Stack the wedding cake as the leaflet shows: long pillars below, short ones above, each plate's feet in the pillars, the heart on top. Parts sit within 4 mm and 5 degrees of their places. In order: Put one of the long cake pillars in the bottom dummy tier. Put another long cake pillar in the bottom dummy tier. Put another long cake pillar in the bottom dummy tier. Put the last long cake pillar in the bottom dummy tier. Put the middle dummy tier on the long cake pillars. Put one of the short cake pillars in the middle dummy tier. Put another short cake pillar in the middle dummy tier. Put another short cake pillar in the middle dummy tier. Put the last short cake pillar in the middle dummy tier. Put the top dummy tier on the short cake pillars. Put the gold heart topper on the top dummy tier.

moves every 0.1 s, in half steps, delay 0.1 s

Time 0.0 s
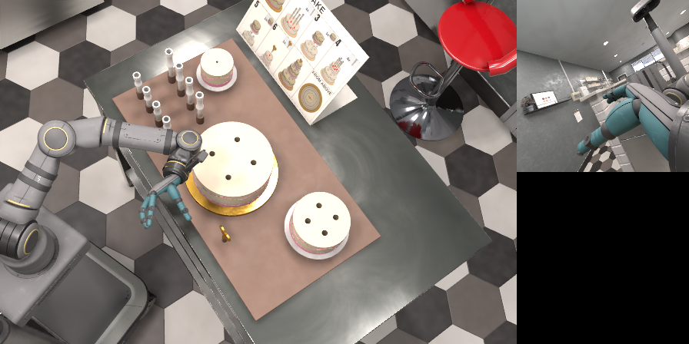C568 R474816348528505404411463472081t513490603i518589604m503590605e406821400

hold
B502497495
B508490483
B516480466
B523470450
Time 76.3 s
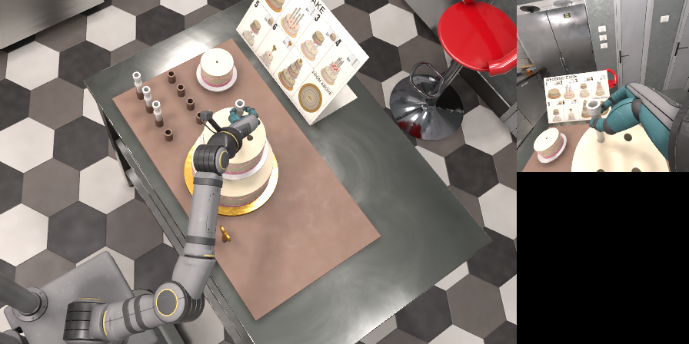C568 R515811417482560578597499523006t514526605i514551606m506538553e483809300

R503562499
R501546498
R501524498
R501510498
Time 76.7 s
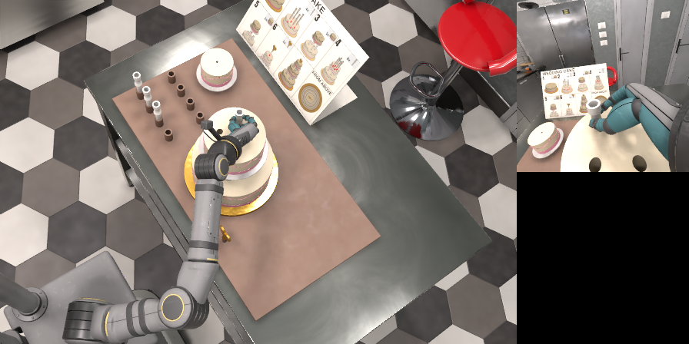C568 R515821417482560578597499523006t514526605i514551606m506538553e486812297

hold
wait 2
Rt500506499i500495499
Rt501500500i500499500
Rt500499500i500501500
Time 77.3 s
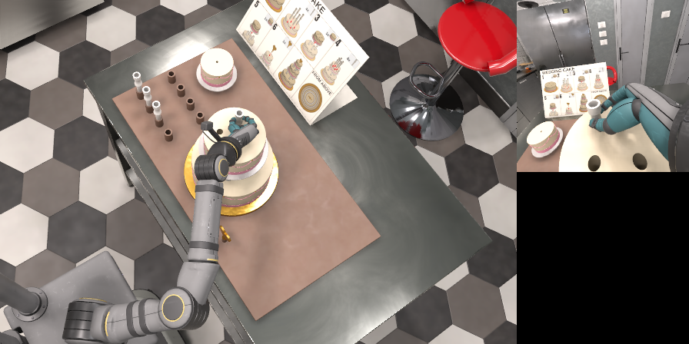C568 R515822417482560578597499523006t514526605i514551606m506538553e486812297

Rt500498500i500501500
Rt500498500i500502500
Rt500497500i500503500
Rt500495499i500506499m500499503
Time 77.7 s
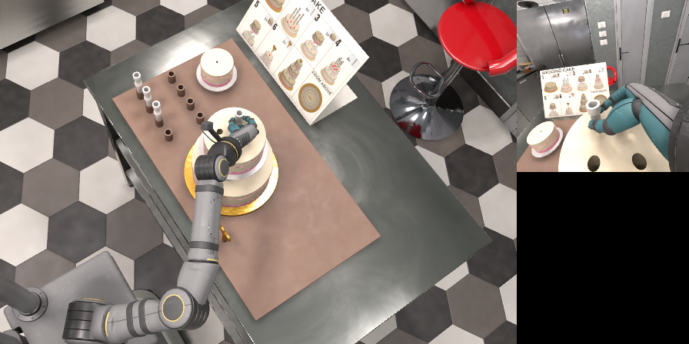C568 R515822417482560578597499523010t514523605i513554606m506538553e486812297

Rt499496499m500499506
Rm500498506
Rt499499500i499502500m499500506
R501494492t499500500
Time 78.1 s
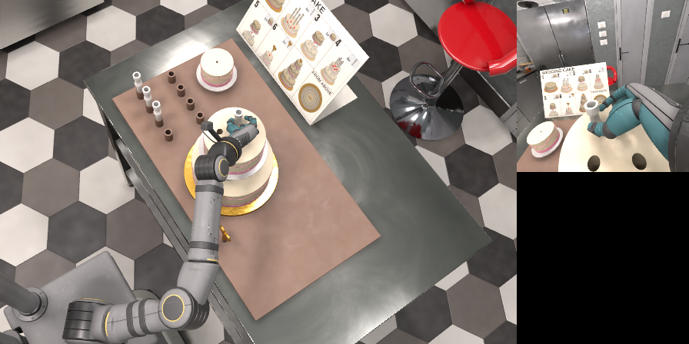C568 R515822417482560578597499523016t513519604i513558605m506536559e486812297

R504484480
R504464467t500497500i500504500m500500502
R500442456t500497500i500503500
R484420467
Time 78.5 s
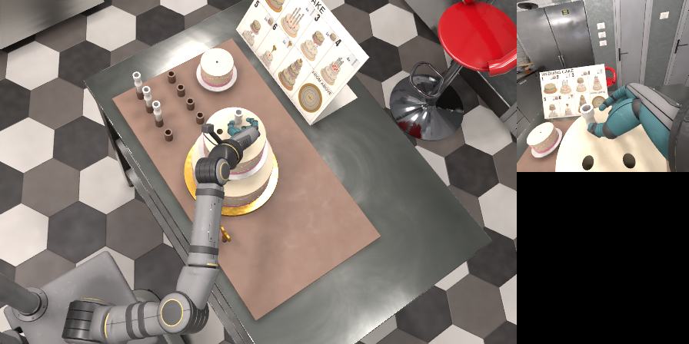C568 R516818413482560578597499523018t513518604i513561605m505537562e486812294

R465404491
R442412518
R419438534
R410482541
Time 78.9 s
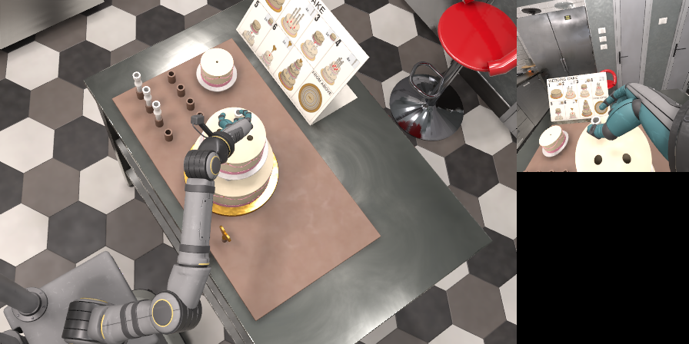C568 R509802412482560578597499523020t513516604i513562605m505536563e482806295

R410530541
R415566539502500501500
R418582538e492494514
R418586536e493496521
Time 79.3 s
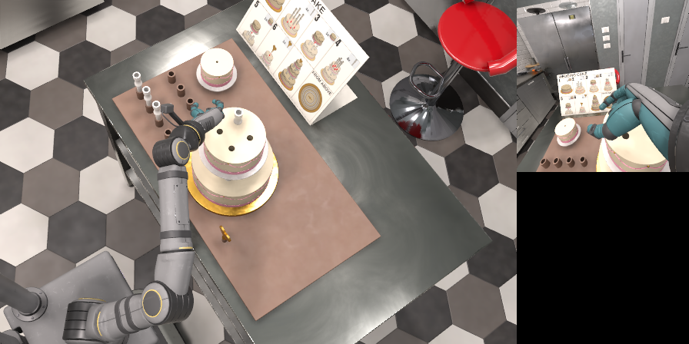C568 R492808419482560578597499523021t513516604i513562605m505536563e478801299

R421588535e492498529
R424590534
R427594531
R435600528
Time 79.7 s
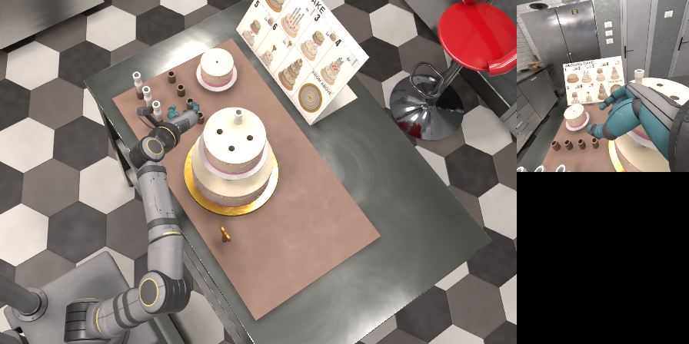C568 R477825426482560578597499523021t513516604i513562605m505536563e476801303

R443606525e500518548
R450608524e508528552
R454610521e509534554
R462598522502500501500e507536553
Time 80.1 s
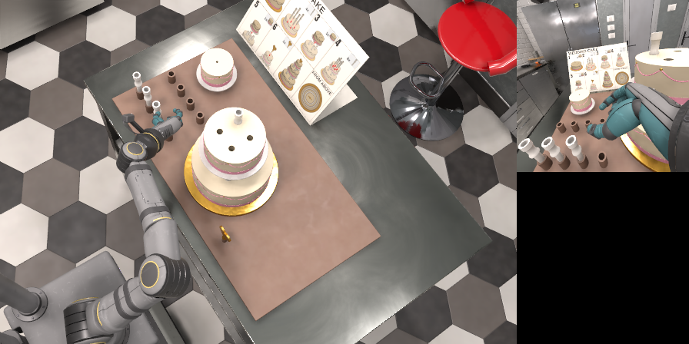C568 R466844431482560578597499523021t513516604i513562605m505536563e475803312

R470580524
R481554524
R488532521
R496514514
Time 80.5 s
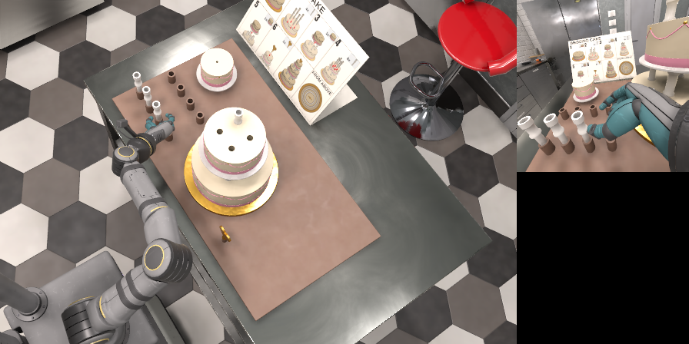C568 R461858435481559578597499524021t513516604i513562605m505536563e476810322

R499508508
hold
R502500501
hold
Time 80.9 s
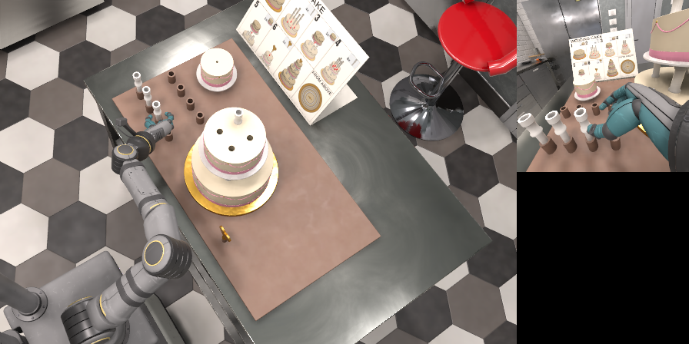C568 R460860437481559578597499524021t513516604i513562605m505536563e476811324

hold
R500504509
R496512518499500502500
R494522528
R492526534t500504500i500498500
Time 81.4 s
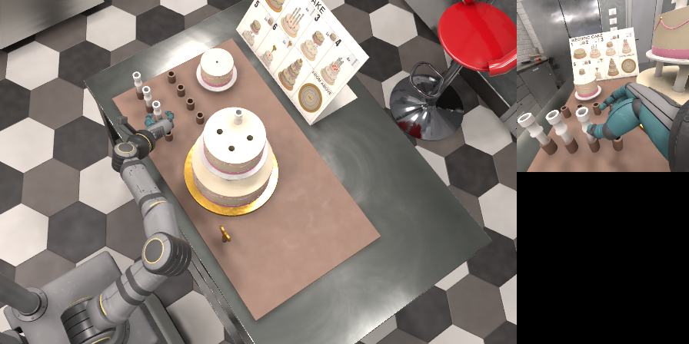C568 R460861439481559578597500524021t513516604i513562605m505536563e475812326

R495524531t500506500i500496500
R496520524i500496500
R499510513t500505500i500496500
Rt500504500i500495500
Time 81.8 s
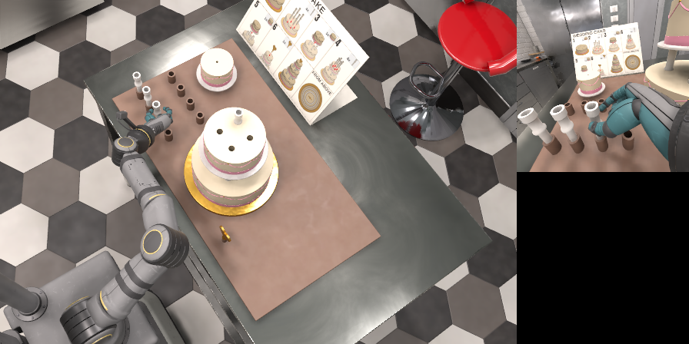C568 R459866445481560578597500524014t513521604i513559605m505536563e474816332

R500498500t500504500
Rt500504500i500495500
Rt500504500i500495500
Rt500504500i500495500
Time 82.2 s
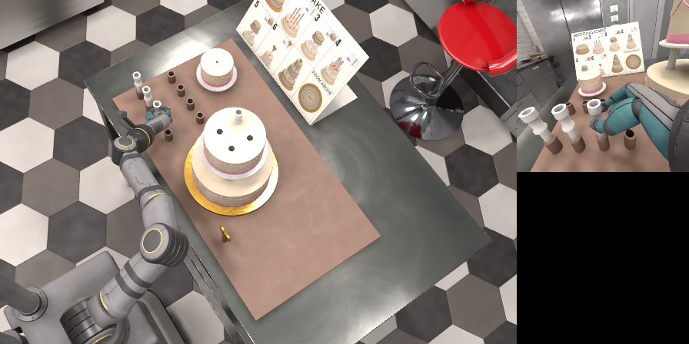C568 R458866445481559578597500524007t513526605i513554605m505536563e473817332

Rt500501499i500498499
Rt500506498i501495498m500500499
Rt501510497i502491497m500500497
R501496498
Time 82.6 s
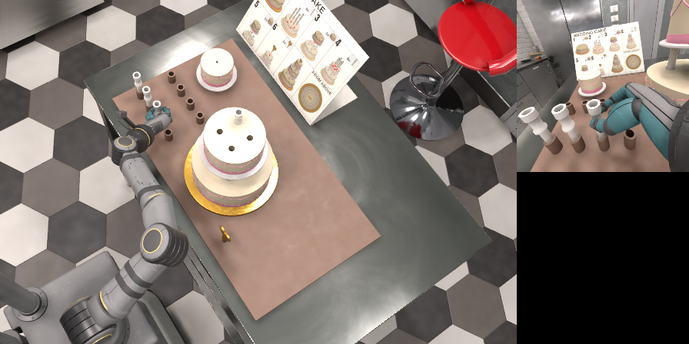C568 R458866445481559578597500524006t513526604i513552605m505537562e473817332

R501482498m500500497
R501464498m500500497
R501436498e498478486
R503416497m500500497e495472482
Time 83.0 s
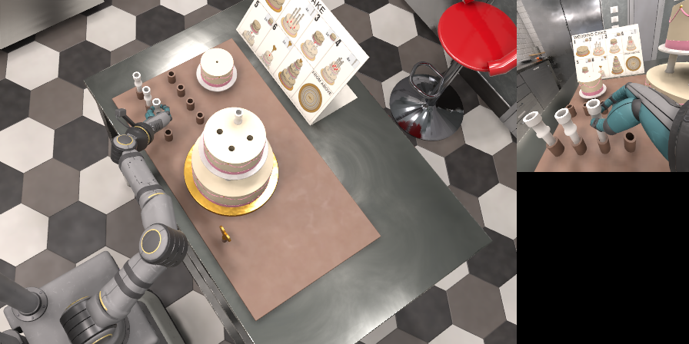C568 R458862445481559578597500524005t513527604i514552605m505537558e473816332

R510404493e493466475
R515400487e494462469
R526398476m500500498e498462460
R539398467e503462449
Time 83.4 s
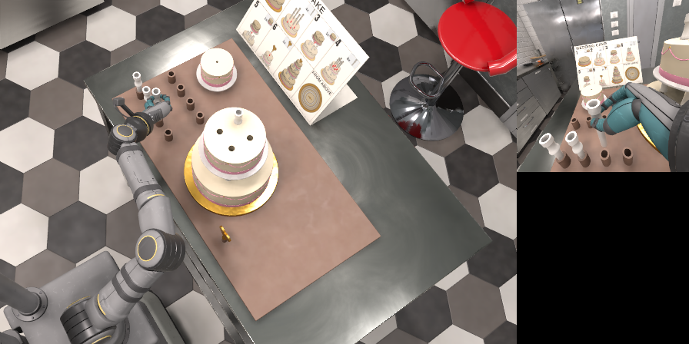C568 R460845444481559578597500523005t513527604i514552605m505537556e472810328

R554402458e509466440
R561406451m500501498e511470435
R567410447e511476435
R568410445e512484438
